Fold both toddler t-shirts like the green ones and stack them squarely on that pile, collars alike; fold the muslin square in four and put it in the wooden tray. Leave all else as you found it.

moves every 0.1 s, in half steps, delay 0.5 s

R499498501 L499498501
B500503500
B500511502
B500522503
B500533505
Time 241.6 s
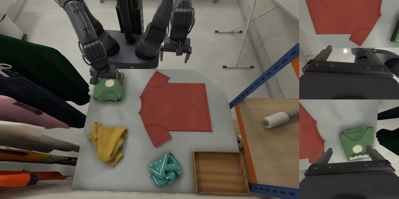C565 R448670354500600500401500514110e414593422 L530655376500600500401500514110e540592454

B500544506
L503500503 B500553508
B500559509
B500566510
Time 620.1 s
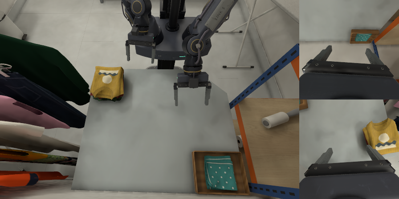C565 R488652373493587451401501517109e452556452 L542647312505574433599490496110e583557397

hold
hold
hold
hold
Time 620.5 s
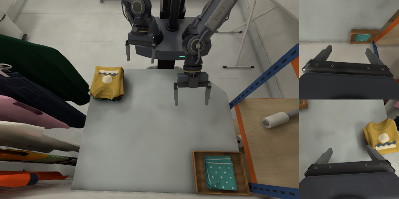C565 R488652373493587451401501517109e452556452 L542647312505574433599490496110e583557397

done
